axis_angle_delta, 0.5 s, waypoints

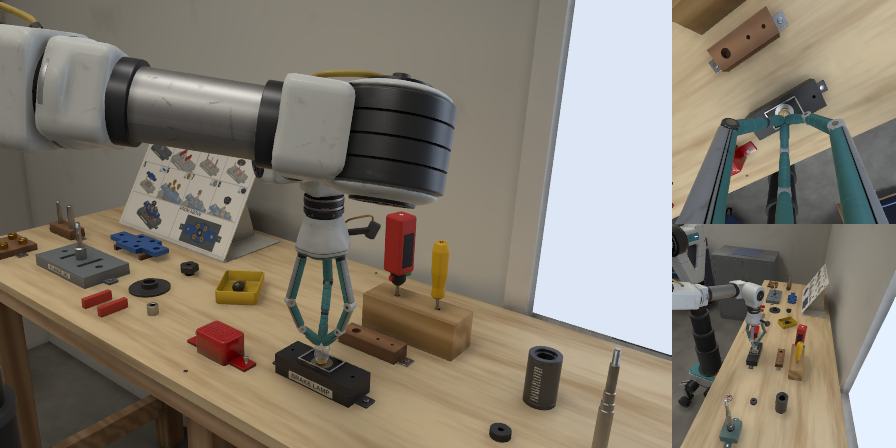R 472 -157 81, 0 0 -100, -73 -68 0, 1, tips 0 -6 199, 7 4 199, -5 4 199. Base. Camera -67 -851 567, 60 74 -32, 78 -62 2

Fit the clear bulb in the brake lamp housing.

position: -0.1 -0.1 0.4; rotation: 0.06 0.89 -0.46 0.1; gripper: 3.3; thumb: 0.0 -1.6 0.0; index: 1.3 0.7 0.1; middle: -1.5 0.8 0.0
base: 0.0 0.0 0.0
